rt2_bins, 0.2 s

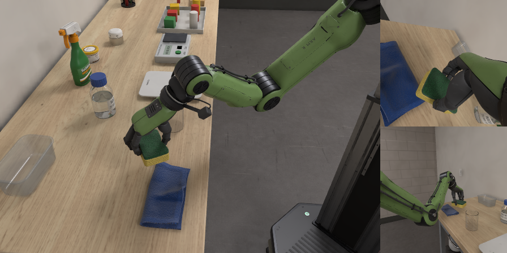R 621 -356 991, -6 -20 -98, 95 -31 0, 53, tips 15 12 125, 23 80 126, 7 80 125, -10 41 61. Camera 928 170 1551, -49 -59 -64, -77 64 -1

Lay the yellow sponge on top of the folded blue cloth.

0 136 158 123 128 128 153 155 128 128 128 128 128 128 128 128 128 128 128 128
